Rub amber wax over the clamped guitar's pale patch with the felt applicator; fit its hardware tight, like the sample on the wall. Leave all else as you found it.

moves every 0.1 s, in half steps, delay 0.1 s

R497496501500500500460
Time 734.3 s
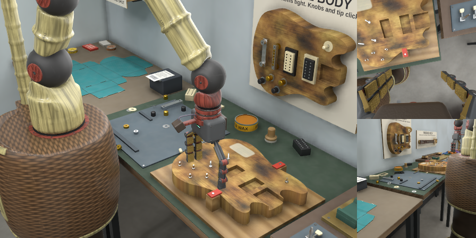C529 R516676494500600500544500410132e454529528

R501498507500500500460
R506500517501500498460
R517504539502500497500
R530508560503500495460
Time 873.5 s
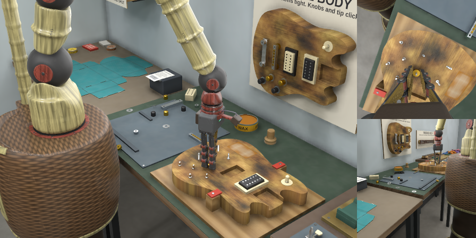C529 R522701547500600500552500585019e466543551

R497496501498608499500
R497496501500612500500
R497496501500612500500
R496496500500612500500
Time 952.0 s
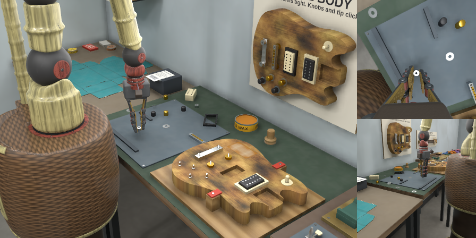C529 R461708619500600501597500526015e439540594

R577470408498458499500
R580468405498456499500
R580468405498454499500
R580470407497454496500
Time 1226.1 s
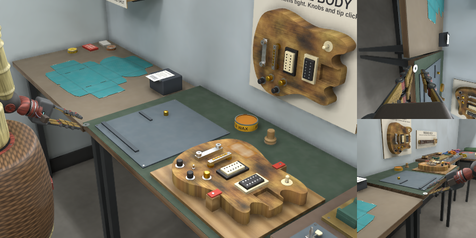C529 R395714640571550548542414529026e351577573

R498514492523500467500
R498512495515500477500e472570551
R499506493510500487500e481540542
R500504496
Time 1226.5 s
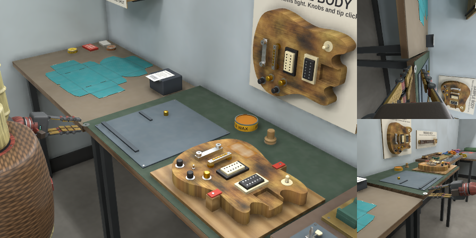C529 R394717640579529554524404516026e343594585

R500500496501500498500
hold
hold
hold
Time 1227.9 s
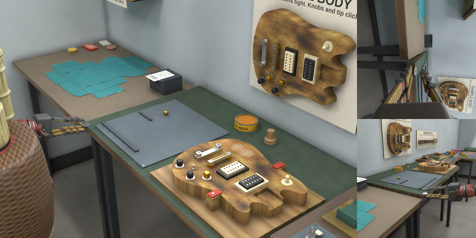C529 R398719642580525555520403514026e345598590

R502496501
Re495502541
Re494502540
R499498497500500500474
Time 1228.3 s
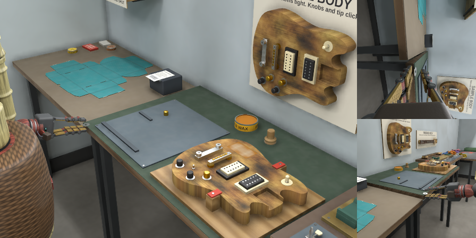C529 R399719643580525555520403514026e345598592

hold
hold
hold
hold
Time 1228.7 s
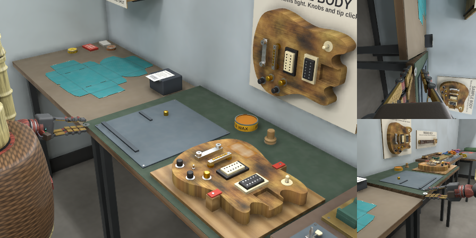C529 R399719643580525555520403514026e345598593

hold
hold
hold
hold
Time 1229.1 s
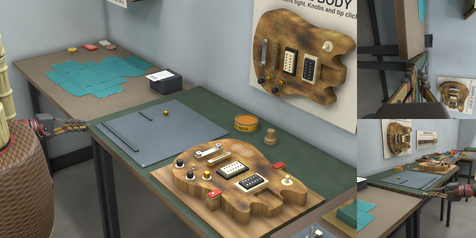C529 R399719643580525555520403514002e345598593

hold
hold
hold
hold
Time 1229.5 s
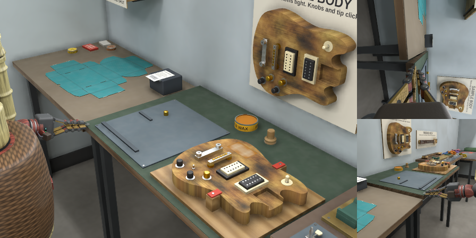C529 R399719643580525555520403514001e345598593

hold
R502486501499500502500
R509474505495500509500
R527460517485500523500
R547454526472500537500
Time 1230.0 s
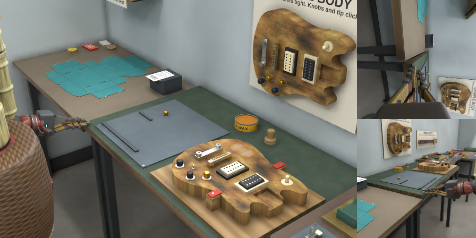C529 R400716644579531554525405517001e346594592

R567456524466500548500
R579466514466502548500
R587476500469500542500
R590484491475500536500
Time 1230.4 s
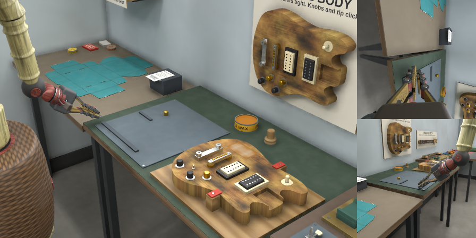C529 R413709648565562544551421535001e364567585

R587488484478500531500
R575494485481500526500
R549502491488502518500
R524512493493502508500
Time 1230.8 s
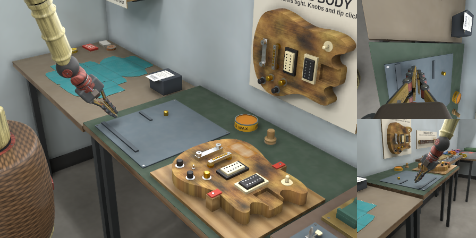C529 R434707646545584532569445548001e382556581

R506518497497500501500
R499518497500500500500
R498514495
R500506496
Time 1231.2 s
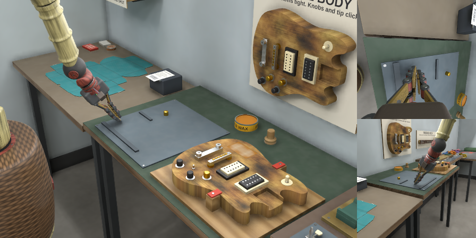C529 R435711646543585529570448549001e386558583

R500504496
hold
hold
R501502498
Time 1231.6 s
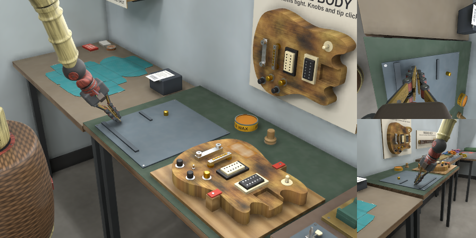C529 R435712645543585530570447548001e386559583

R499498497500500500500
hold
hold
hold
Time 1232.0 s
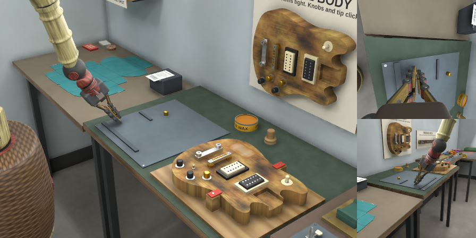C529 R435712645543585530570447548001e385559583

R499496497
hold
hold
hold
R499496497500500500510
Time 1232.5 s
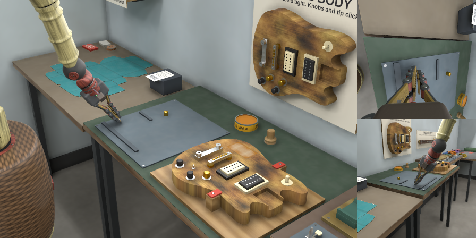C529 R435712645543585530570448548001e385558583

R499498497
R501502498
hold
hold
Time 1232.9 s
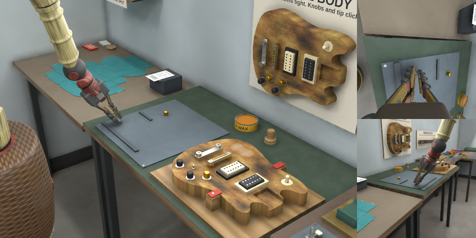C529 R435712646543585530570448549011e386559583

hold
hold
hold
R497496496
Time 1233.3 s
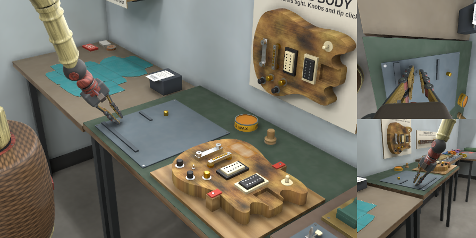C529 R435712646543585530570448549016e386559583

R494496494
R491494491
R488492489
R488484489
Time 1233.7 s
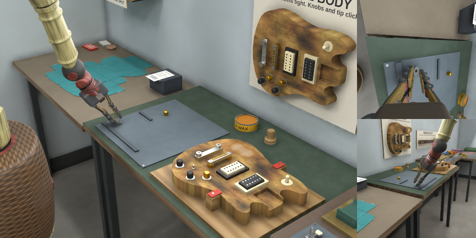C529 R434712645543585530570448549016e385559583

R488478489
R491472492
R494470494
R497474496
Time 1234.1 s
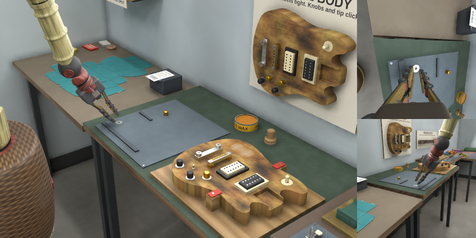C529 R432707643543585530570447549016e383555581

R497484494
hold
hold
hold
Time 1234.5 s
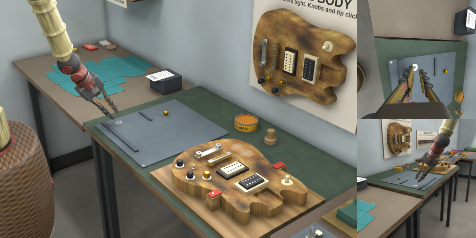C529 R432705643543585530570448549016e382552579

R499496497
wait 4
R501498498496492500520
R502498501488482500500
R503498502478466502500
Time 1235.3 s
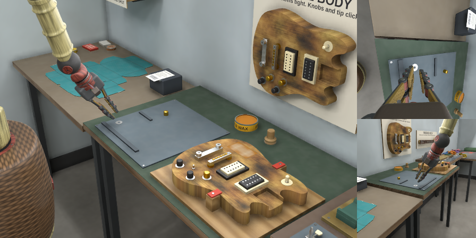C529 R432705643543586530569448551016e383552580

R507498504472452501500
R505500503474456501500
R503500502480466503500
R502498501485470503500
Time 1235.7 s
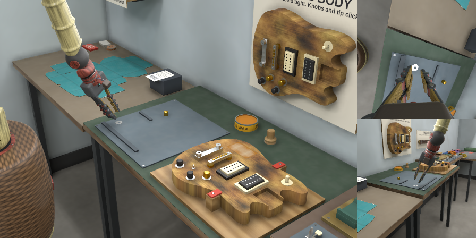C529 R433705644534591525551461577029e389547587

R503496499486472501500
R503498499486472501500
R503498499487472502500
R503498502489472503500
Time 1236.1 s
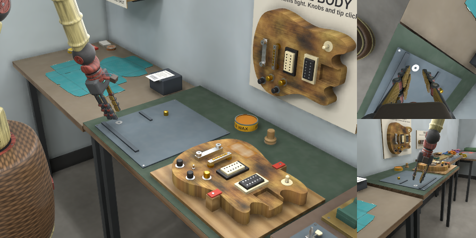C529 R434706645527594520533471590036e395544593

R503498502492476502500
R502498501493478501500
R503498499492478502500
R503498499492478502500
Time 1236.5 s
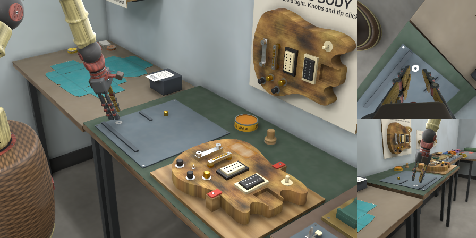C529 R434706645522596517517479596036e397544594

R502500501494476503500
R500500500494476503500
R500500500492478502500
R502500501491472504500
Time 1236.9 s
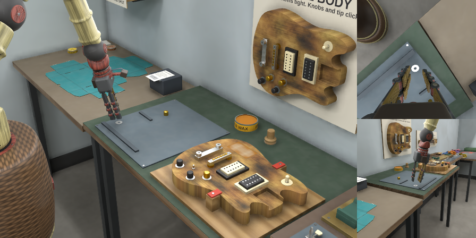C529 R435707646516598515501485599036e399545594

R503502502489462508500
R503504502488454509500
R505506503488450509500
R503510502490450510500
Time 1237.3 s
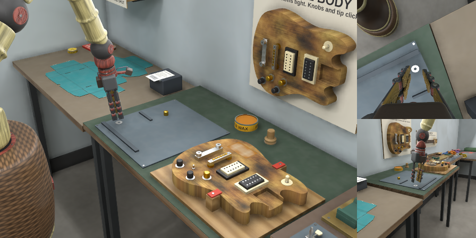C529 R436708647508599510475493597036e402548595

R503512502491452511500
R503510502493466508500
R503506499497482505500
R499502497
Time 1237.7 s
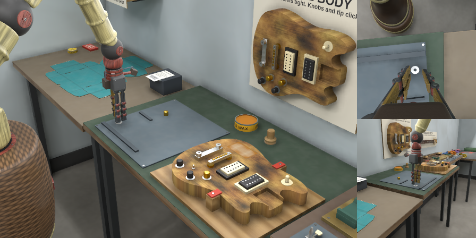C529 R437711648499600504446496584036e406553597

hold
hold
hold
hold
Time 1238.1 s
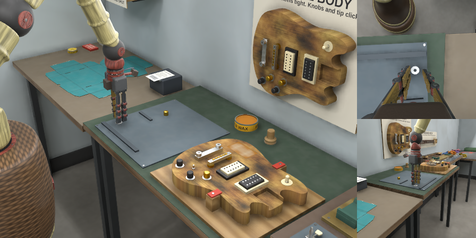C529 R437712648497600504444496582036e407554598

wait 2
R499498497
R498502495500502500500
R498506495498504499500
R498508495499506497500
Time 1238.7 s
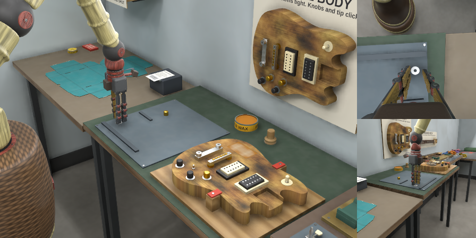C529 R437712647497600503444496583036e407554598

R499510497
R497510496
R499506497
R499504497
